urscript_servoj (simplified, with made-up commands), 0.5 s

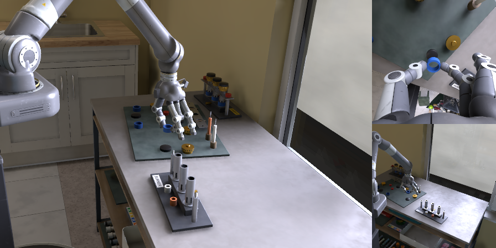R joints -23 45 -48 114 36 48 14, 536 -146 113, 1 -4 -100, 17 -99 4, 31, tips 0 -29 176, 30 98 175, 0 25 178, -30 96 176. Torso joints 816. Base. Camera -284 -1272 759, 57 71 -42, 80 -60 6
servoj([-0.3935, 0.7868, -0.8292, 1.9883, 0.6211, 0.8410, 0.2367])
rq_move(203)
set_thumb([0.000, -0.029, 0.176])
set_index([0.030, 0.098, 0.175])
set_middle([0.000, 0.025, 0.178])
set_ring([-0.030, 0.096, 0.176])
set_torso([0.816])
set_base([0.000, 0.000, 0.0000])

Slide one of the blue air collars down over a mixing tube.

servoj([-0.1698, 0.7215, -0.8634, 2.0016, 0.5491, 0.8663, -0.0358])
rq_move(227)
set_thumb([0.000, -0.021, 0.174])
set_index([0.030, 0.094, 0.176])
set_middle([0.000, 0.012, 0.174])
set_ring([-0.030, 0.094, 0.176])
set_base([0.000, 0.000, 0.0004])
